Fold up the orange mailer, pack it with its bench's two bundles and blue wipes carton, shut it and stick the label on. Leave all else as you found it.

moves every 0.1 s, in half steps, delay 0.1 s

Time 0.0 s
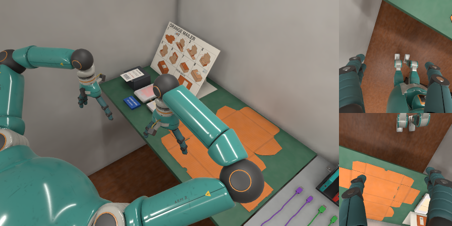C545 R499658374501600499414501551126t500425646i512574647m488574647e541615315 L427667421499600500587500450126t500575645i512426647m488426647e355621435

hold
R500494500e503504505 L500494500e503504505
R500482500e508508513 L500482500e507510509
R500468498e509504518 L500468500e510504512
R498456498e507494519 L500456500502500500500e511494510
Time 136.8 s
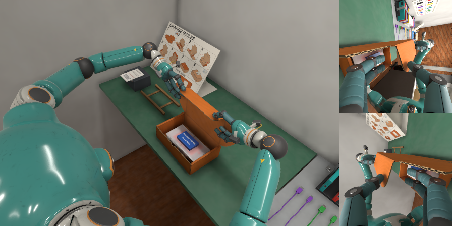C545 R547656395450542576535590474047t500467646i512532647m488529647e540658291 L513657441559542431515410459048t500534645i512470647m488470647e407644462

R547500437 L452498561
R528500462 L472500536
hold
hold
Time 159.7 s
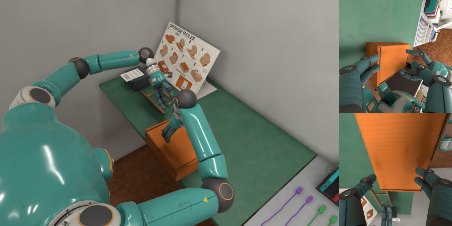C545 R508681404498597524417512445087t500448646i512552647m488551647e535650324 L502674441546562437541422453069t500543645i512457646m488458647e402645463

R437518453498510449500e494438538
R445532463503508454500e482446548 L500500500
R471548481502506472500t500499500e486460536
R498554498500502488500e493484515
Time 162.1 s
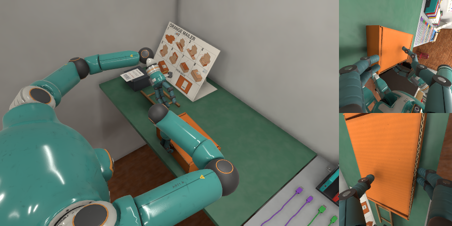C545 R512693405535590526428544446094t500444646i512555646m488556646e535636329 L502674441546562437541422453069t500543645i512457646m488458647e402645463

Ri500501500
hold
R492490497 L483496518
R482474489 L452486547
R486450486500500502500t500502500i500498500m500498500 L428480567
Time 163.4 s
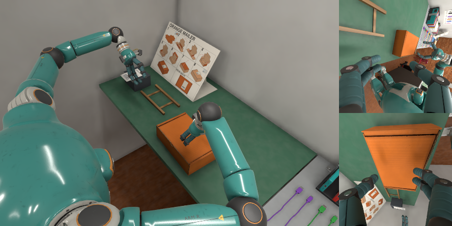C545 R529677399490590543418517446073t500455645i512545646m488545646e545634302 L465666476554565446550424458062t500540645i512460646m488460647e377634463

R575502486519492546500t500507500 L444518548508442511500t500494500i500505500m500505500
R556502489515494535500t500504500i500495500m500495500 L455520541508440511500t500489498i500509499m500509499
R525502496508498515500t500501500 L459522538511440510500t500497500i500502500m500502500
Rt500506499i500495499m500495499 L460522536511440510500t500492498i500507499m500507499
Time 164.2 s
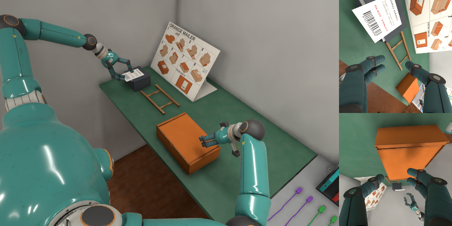C545 R542676397464577553418500443048t500467645i512532646m488532646e544643294 L444675497561578514578438511044t500530645i512469646m488469647e358595448

Rt500498500 L464522537511440510500t500498500i500505500m500505500
Rm500501500 L471520528507450509500t500497501m500505500
L485512516503470507500i500504500
L490506511504482503500t500497499m500503499
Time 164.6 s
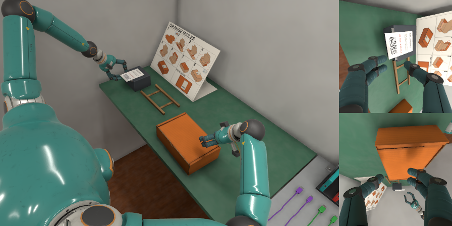C545 R542676397464577553418500443052t500465645i512534647m488534647e544642294 L437680505544580541572442537035t500526645i512474646m488475646e376578442

L490504511504486503500t500490497i500509498m500509498
L491506509502488502500t500498500i500501500m500501500
L495506507502488502500t500494499i500504499m500504499
L495504507502486502500t500505502i500498501m500497501e527496496
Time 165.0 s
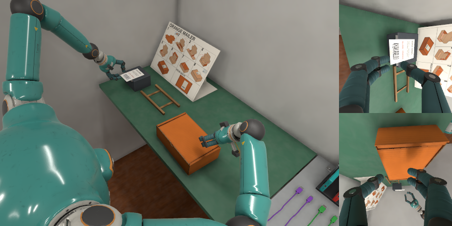C545 R542676397464577553418500443052t500465645i512534647m488534647e544642294 L435681507538580547569442543024t500520644i512479646m488480646e385575441

L492504509502488502500i500498501e516498499
L492504511504488503500e508502501
L492504509504488503500e504502503
L491506503500492502500e502502502
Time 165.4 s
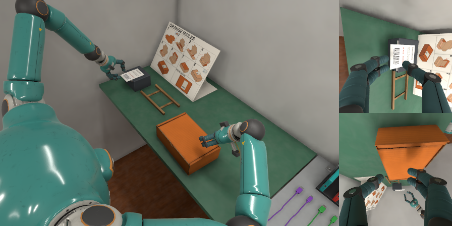C545 R542676397464577553418500443052t500465645i512534647m488534647e545642294 L434681509533579551566442547029t500524646i512478646m488478646e389575441

L498500500
hold
hold
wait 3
L498500498
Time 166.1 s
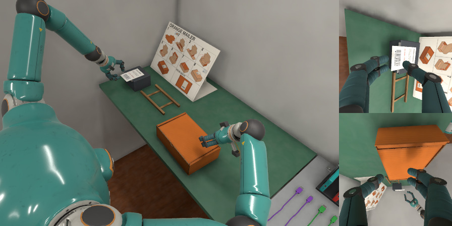C545 R542676397464577553418500443052t500465645i512534647m488534647e544642294 L433682509531580552565442550030t500524646i512477647m488478646e389575441

hold
L500500500
hold
L500500500
L503518505505500495500
L508548513510502485500e432566548
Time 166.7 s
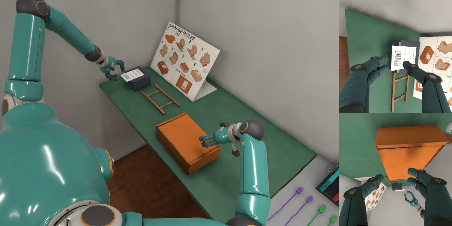C545 R542676397464577553418500443052t500465645i512534647m488534647e544642294 L433682509531580552565442550030t500524646i512477647m488478646e389575441

L509550518510502485500e433574548
L509528518e472544526
L516510513
L517508509
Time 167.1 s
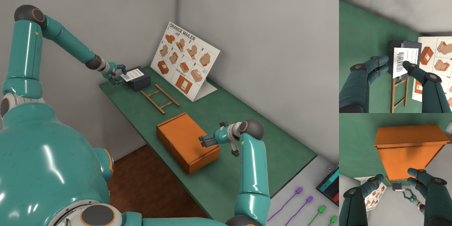C545 R542676397464577553418500443052t500465645i512534647m488534647e545642294 L435690512537574557560435545030t500524646i512477647m488478646e379587449

L513506508
hold
hold
Lt500499500i500501500
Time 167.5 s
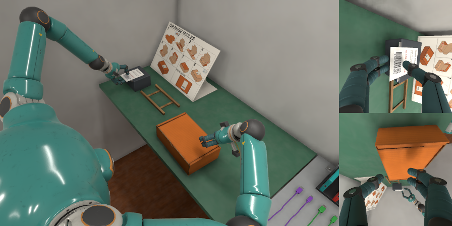C545 R542676397464577553418500443052t500465645i512534647m488534647e545643294 L437691514537574557561435545030t500524646i512477647m488478646e382589450

Lt500494500i500505500m500504500
hold
Lt500494500i500505500m500504500
Lt500494500i500505500m500504500
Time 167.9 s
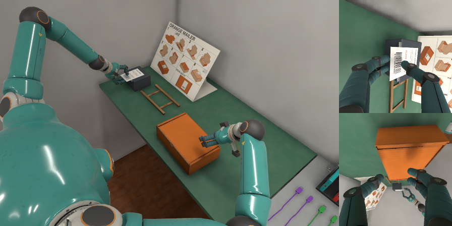C545 R542676397464577553418500443052t500465645i512534647m488534647e545643294 L437691514537574557561435545023t500520646i512481647m488480646e382589450

Lt500494500i500505500m500504500
Lt500494500i500505500m500504500
Lt500494500i500505500m500504500
Lt500494500i500505500m500504500
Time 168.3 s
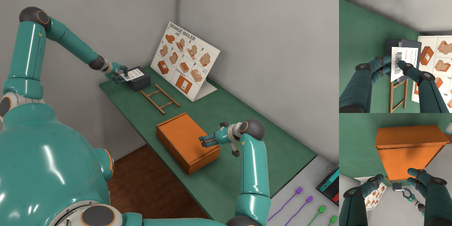C545 R542676397464577553418500443052t500465645i512534647m488534647e545643294 L437691514537574557561435545012t500514646i512485647m488484646e382589450

Lt500497500i500505500m500504500
Lt500500499i500500499m500504500
Li500500499m500504500
Lm500505500
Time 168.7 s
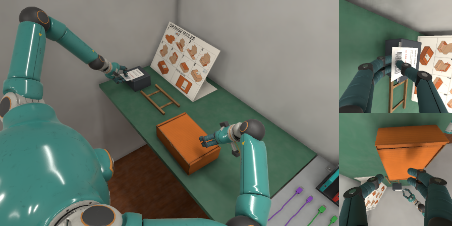C545 R542676397464577553418500443052t500465645i512534647m488534647e545643294 L437691514537574557560434545005t500510646i512488647m488489646e382589450

Lm500505500
Lm500505500
Lt500496498i500503499m500501499
Lt500491497i500506498m500504498
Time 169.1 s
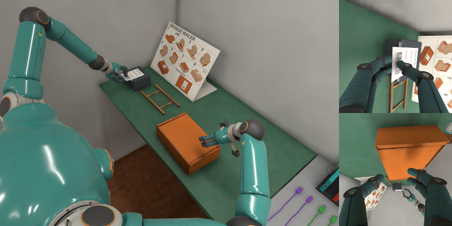C545 R542676397464577553418500443052t500465645i512534647m488534647e545643294 L437691514537574557560435545004t500511646i512488647m488493647e382589450

Lt500489495i500508497m500506496
Lm500507496
Li500507497
L500502500500500500500
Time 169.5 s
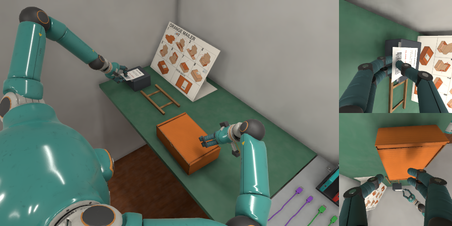C545 R542676397464577553418500443052t500465645i512534647m488534647e545643294 L437691514537573557560434545000t500508645i512490646m488494646e382589450

hold
Lm500506498
hold
L495490495
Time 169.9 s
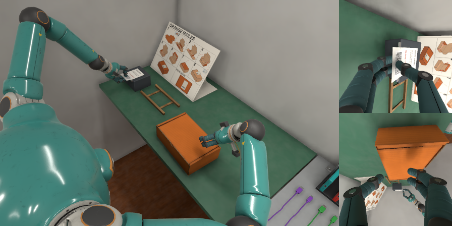C545 R542676397464577553418500443052t500465645i512534647m488534647e545643294 L437691514537573557560434545000t500508644i512491646m488494645e382589450

L485472490
L481452483495500505500
L484432485492500513500
L494438489492500513500e553434450
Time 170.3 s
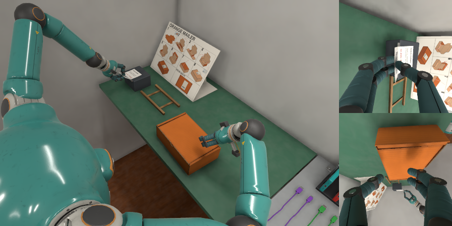C545 R542676397464577553418500443052t500465645i512534647m488534647e545643294 L435686512537575556561436546000t500507644i512492645m488495646e381583446

L506462489495500507500e525464470
L514480490497500504500e504486486
L514486490499500504500e495492493
L514486488497500504500e495494493
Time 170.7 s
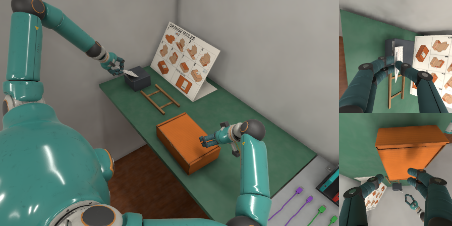C545 R542676397464577553418500443052t500465645i512534647m488534647e545643294 L435676509532579552565442549000t500507644i512492645m488495646e387573439

L516482486497502504500e493492493
L512486486497502504500e497494493
L517484482497502504500e497492493
L542486468497502504500e494500499
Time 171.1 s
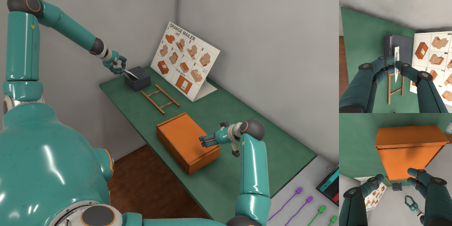C545 R542676397464577553418500443052t500465645i512534647m488534647e545642294 L439673506530581551567444549000t500507644i512492645m488495646e386572437

L571480451497504504500e491508509
L583480440497504506500e495516515
L583478438497504504500e506516515
L580486434498504502500e518516515
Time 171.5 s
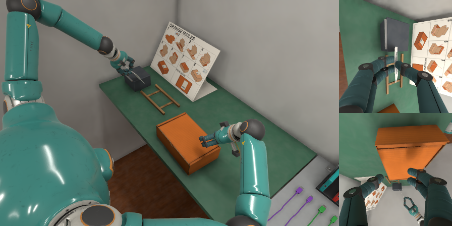C545 R542676397464577553418500443052t500465645i512534647m488534647e544642294 L452668496529583549570447548000t500507644i512492645m488495646e385573439

L578486430e528514513
L575492425500502500500e537514512
L571498422500502498500e541514509
L570498420501502496500e546514505
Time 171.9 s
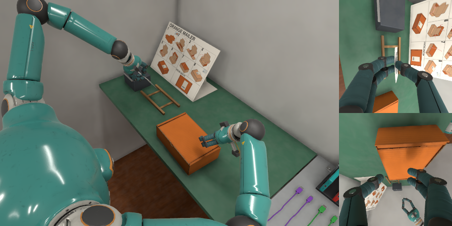C545 R542676397464577553418500443052t500465645i512534647m488534647e544642294 L469666481528583547571449548000t500507644i512492645m488495646e391576441

L566500419501502496500e549520508
L560500427503502496500e542532519
L554502432503500496500e538550528
L546502441501500496500e533566534
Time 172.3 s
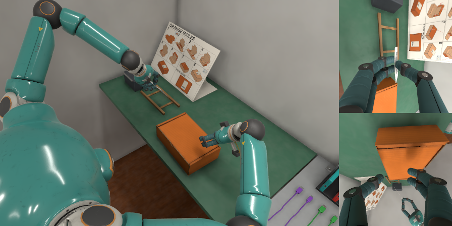C545 R542676397464577553418500443052t500465645i512534647m488534647e544642294 L484665463531582549571446546000t500507644i512492645m488495646e401581444

L533500457501502496500e521566532
L525498468501502496500e513570532
Re500500498 L518500475501500496500e509578530
Le503556521
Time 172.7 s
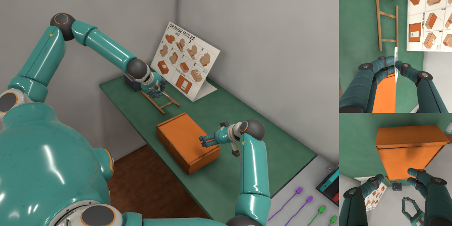C545 R542676397464577553418500443052t500465645i512534647m488534647e544642294 L491666454532581549569444546000t500507644i512492645m488495646e407595450

L502498498
hold
hold
hold
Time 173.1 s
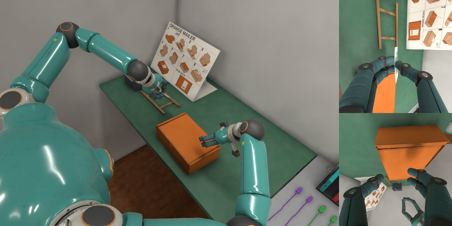C545 R542676397464577553418500443052t500465645i512534647m488534647e545642294 L492666452533580550569444546000t500507644i512492645m488495646e407602453

hold
L466484509e464472500
Re500498502 L431468515e427452498
L418460519e412454496
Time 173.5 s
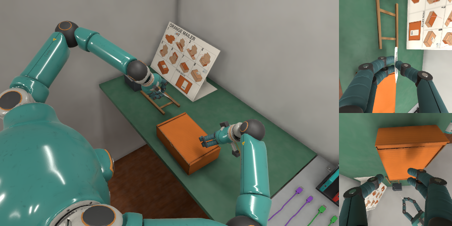C545 R543677397464577553418500443052t500465645i512534647m488534647e545642294 L490665452533580550569444546000t500507644i512492645m488495646e404600453

L418464519e411478498
L420464517
L426470516
L456478511
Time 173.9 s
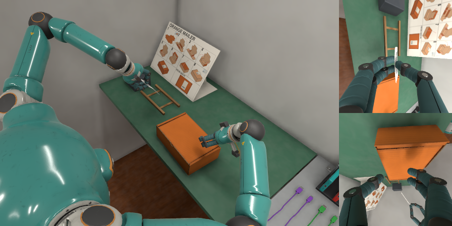C545 R542677397464577553418500443052t500465645i512534647m488534647e545643294 L474657456533580549569443546000t500507644i512492645m488495646e384594453

L485492504
hold
hold
Lt500493498i500505498m500506497
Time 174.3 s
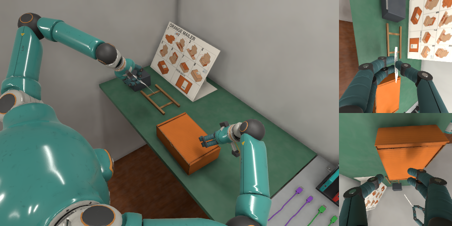C545 R542676397464577553418500443052t500465645i512534647m488534647e545642294 L466653458533580549569444546000t500507644i512492645m488495646e377595453

hold
hold
L500500502
L497498506t500493497i500507498m500507497
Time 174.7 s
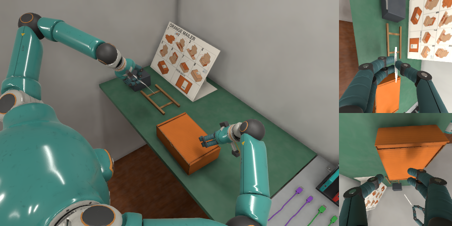C545 R542676397464577553418500443052t500465645i512534647m488534647e545642294 L466653458533580549569444546000t500507644i512492645m488495646e377595453

L495494507
L492492509500498500500
L490490513
L489488516e483496495
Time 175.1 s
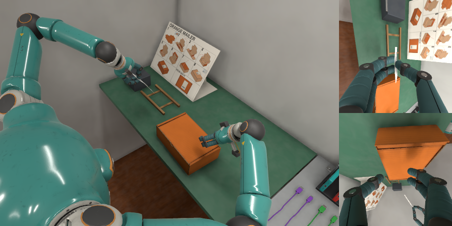C545 R542676397464577553418500443052t500465645i512534647m488534647e545642294 L465653459533581549569444546000t500507645i512492646m488495646e375595453

L487486518500498498500e481492493
L485482518500496498500
L481482519
L480482521500498500500
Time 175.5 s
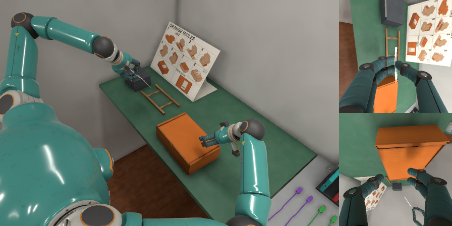C545 R542676397464577553418500443052t500465645i512534647m488534647e544642294 L462649463533580550567443547000t500507645i512493646m488495646e371594452

L480482523502496500500e477500494
L478482523e477498492
L476480522500496500500e475504494
L474480522e474510496
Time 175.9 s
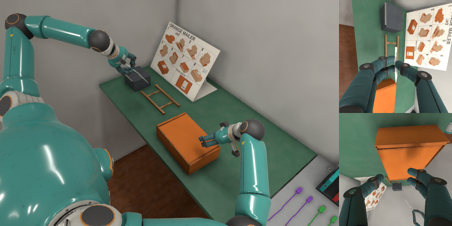C545 R542676397464577553418500443052t500465645i512534647m488534647e544642294 L457645468532580551566443548000t500507645i512493646m488495646e366595451

L474482522500498500500e475512494
L476484522500498500500
L476484521500498500500
L475486518
